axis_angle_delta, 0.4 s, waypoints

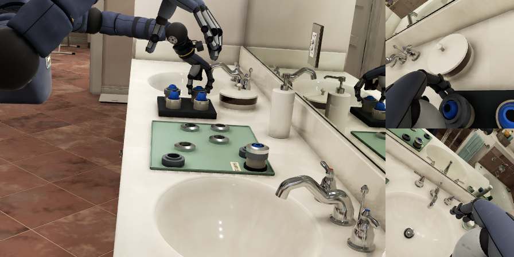R 390 -419 335, 0 0 -100, 98 -20 0, 96, tips 15 -12 123, 21 106 124, 4 106 125, -13 107 122, -28 104 102. L 613 400 66, 0 0 -100, -89 -46 1, 58, tips 15 -10 124, 23 -83 125, 7 -83 125, -10 -40 65, -22 -40 57. Base. Camera 202 -1426 497, 21 93 -29, 98 -19 8

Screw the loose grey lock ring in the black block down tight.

right position: 0.1 0.0 0.0
left position: 0.1 0.0 0.0; rotation: 0.01 0.00 1.00 52.0; gripper: 5.8; thumb: 0.0 0.0 0.0; index: 0.0 0.1 0.0; middle: 0.0 0.0 0.0; ring: 0.0 0.0 0.0; little: 0.0 0.0 0.1
base: 0.0 0.0 0.0
